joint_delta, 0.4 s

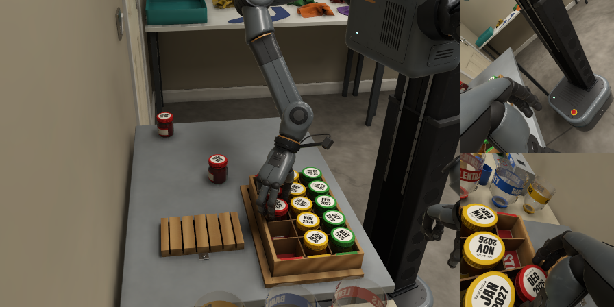R joints 87 18 -122 97 22 -44 117, 475 128 86, 0 2 -100, 89 46 1, 60, tips 16 8 123, 27 84 125, 6 85 125, -13 42 61. L joints -26 108 -16 110 140 -59 -125, 262 441 128, 0 0 -100, 30 95 0, 60, tips 16 -8 124, 27 -85 125, 6 -85 125, -13 -40 67. Torso joints 756. Camera 956 889 793, -36 -77 -53, -91 42 0

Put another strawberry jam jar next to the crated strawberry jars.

R539585495583498507488503t500499500i500503500m500502500r500499506 L502493500500491499505501t500500500i500500500m500500500r500500500 T502
